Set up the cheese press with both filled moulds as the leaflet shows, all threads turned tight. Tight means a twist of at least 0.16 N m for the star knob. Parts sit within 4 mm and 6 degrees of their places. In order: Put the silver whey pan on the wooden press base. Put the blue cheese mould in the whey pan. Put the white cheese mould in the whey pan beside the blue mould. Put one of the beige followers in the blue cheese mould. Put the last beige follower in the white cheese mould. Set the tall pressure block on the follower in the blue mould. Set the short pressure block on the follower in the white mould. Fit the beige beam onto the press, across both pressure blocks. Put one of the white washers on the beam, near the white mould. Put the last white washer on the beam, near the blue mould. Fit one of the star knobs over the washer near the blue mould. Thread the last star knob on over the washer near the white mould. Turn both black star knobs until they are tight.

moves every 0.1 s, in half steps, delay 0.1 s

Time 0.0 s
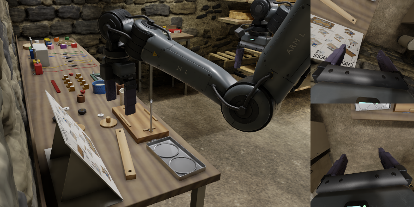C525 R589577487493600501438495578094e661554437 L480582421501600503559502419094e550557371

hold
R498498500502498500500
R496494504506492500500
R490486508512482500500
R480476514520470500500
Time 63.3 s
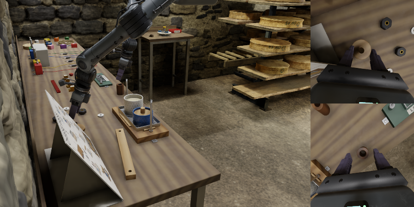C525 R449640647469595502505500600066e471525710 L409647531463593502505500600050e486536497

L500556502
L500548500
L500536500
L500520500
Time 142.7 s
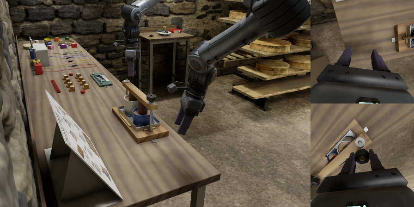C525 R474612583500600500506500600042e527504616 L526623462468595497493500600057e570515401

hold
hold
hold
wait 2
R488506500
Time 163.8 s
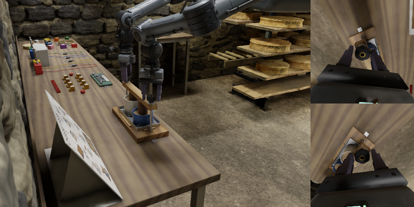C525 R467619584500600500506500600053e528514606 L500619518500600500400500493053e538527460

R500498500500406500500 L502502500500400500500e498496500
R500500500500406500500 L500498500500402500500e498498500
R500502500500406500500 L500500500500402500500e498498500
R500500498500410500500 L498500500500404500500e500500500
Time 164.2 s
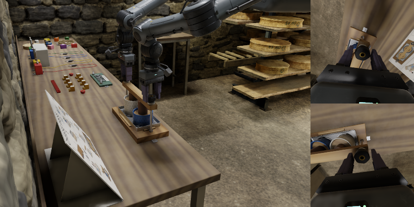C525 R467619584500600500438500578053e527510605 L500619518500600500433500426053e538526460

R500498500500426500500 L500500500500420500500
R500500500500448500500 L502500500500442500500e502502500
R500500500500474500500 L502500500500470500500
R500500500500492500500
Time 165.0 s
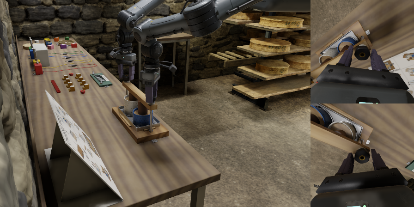C525 R467619584500600500411500546053e526507605 L500619517500600500472500404053e538527460

hold
hold
hold
hold
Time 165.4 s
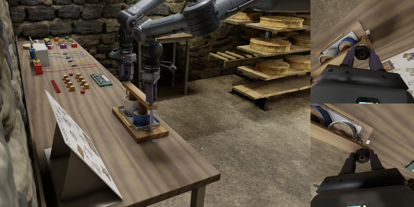C525 R467619584500600500411500546042e526507605 L500619518500600500472500404041e538527460

R500500500500504500500 L500500500500504500500
R500500500500522500500 L500500500500522500500
R500500500500542500500 L500500500500544500500
R500500500500566500500 L500500502500570500500
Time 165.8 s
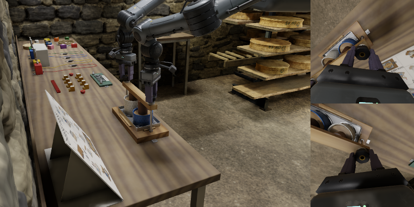C525 R467619584500600500417500556042e526508605 L500619518500600500460500408041e538526460

R498500500500586500500 L500500500500590500500
R498500500500594500500 L500500500500598500500
R498500500500596500500 L500500500500600500500e486470504
R498500500500596500500 L500500500500600500500
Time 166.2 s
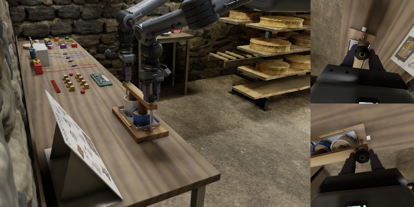C525 R467619584500600500468500595042e527512605 L500619518500600500411500454041e536523460

R498500500500594500500 L500500500500600500500
R498500500500594500500 L500500500500600500500
R498500500500596500500 L500500500500600500500
R498500500500596500500 L500500500500600500500
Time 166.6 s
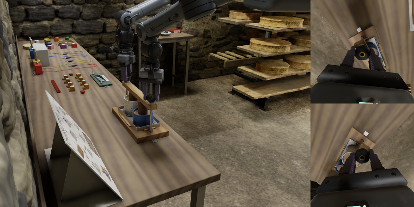C525 R467619584501600500540500592042e528516605 L500619518500600500404500529041e533517461

R498500500500594500500 L500500500500600500500e488468512
R500500500500594500500 L500500500500600500500
R500500500500596500500 L500500500500600500500
R500500500500596500500 L500500500500598500500
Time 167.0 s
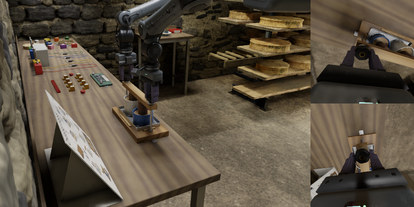C525 R467619584500600500595500532042e530520606 L500619518500600500461500592041e531509464

R500500500500596500500 L500500500500600500500
R500500500500594500500 L500500500500600500500e492468520
R500500500500594500500 L500500500500600502500
R500500500500596500500 L500500500500600502500e494480516
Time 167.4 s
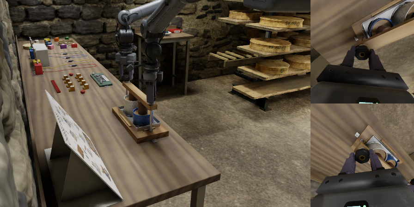C525 R467619584500600500595500469042e531522606 L500619517500600500526500596041e529504467

R500500500500596500500 L500500500500600500500e498500504
R500500500500594500500 L500500500500600500500e500504498
R500500500500594500500 L500500502500600500500e500500502
R500500500500596500500 L500500502500600500500e500498502
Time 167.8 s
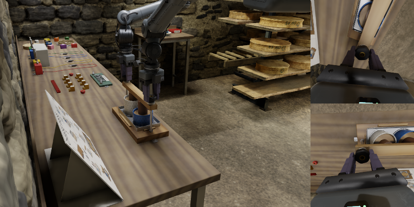C525 R467619584500600500541500409042e532525606 L500620517500600500591500542041e529501469

R500500500500596500500 L500500502500600500500e500502500
R500500500500594500500 L500500502500600500500e500498502
R500500500500594500500 L500500502500600500500e500492504
R500500500500596500500 L500500502500600500500e500496502
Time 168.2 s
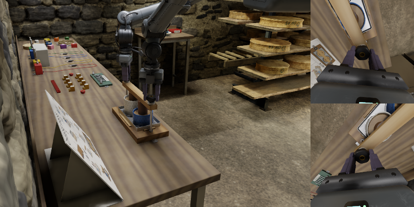C525 R467619584500600500479500402042e533527606 L500620517500600500597500476041e529501469

R500500500500592500500e502504498 L500500502500596500500
R500500500500574500500 L500500502500578500500
R500500500500554500500 L500500502500556500500
R500500500500528500500 L500500502500530500500
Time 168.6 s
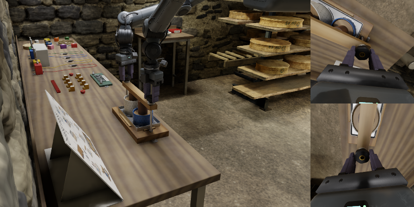C525 R467619584500600500425500433042e534528606 L500620517500600500563500422041e529499471

R500500500500508500500 L500500502500510500500
hold
hold
R500500500500500500511 L500500500500498500512
hold
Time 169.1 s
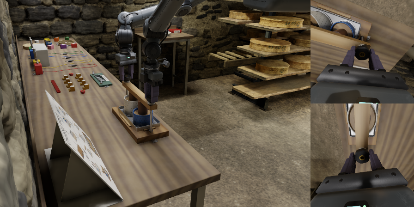C525 R467619584500600500420500439042e534529606 L500620517500600500555500417041e528497472

hold
L500500500
hold
R500500500
R500500500500488500500 L500500500500488500500
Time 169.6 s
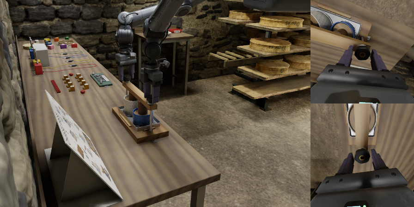C525 R467619584500600500420500439053e534529606 L500620518500600500556500417053e528497472

R500500500500468500500 L500500500500468500500
R500500500500444500500 L500500500500442500500
R500500500500420500500 L500500500500416500500
R500500500500406500500 L500500500500402500500
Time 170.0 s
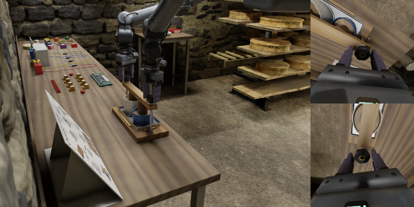C525 R467619584500600500437500422053e534528606 L500620518500600500575500434053e529500470

R500500500500402500500 L500500500500400500500
R500500500500402500500 L500500500500398500500
R500500500500402498500 L500500498500398500500
R500500500500402498500 L500500500500398500500
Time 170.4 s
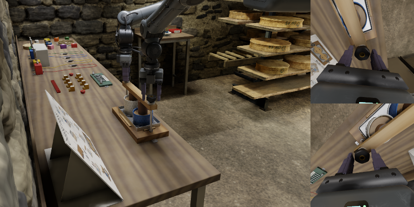C525 R467619584500600500516500401053e532525605 L500619518500600500599500514053e530508465

R500498498500402500500 L500500500500398500500
R502500502500402500500 L500502502500398500500
R500500500500402500500 L500502500498398500500
R498500500500402500500 L500500500498398500500
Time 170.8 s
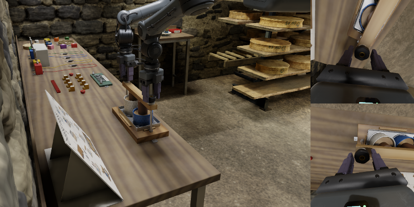C525 R467619584500600500573500432053e531523605 L500620518500600500567500574053e532513463

R500500500500402500500 L500500500500400502500
R500500500500402500500 L500500500500398502500
R500500500500402500500 L500500500500398500500
R500500500500402500500e492480502 L500500500500398500500
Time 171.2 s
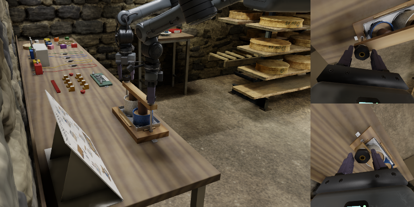C525 R467619584500600500600500501053e530521605 L500620518500600500495500600053e535520461

R500500500500400500500 L500500500500398500500
R500500500500402500500 L500500500500398500500
R500500500500402500500 L502500500500398500500
R500498500500402500500 L500500500500398500500e504508500
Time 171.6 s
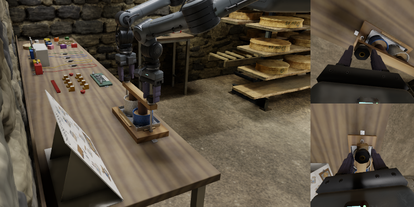C525 R467619584500600500564500577053e528516605 L500619518500600500419500559053e538527460

R500500500500402500500 L500500500500398500500e500500500
R498500500500402500500 L500500502500398500500e500498500
R500500498500402500500 L500500502500398500500
R500498500500402500500 L500500500500398500500e500502500
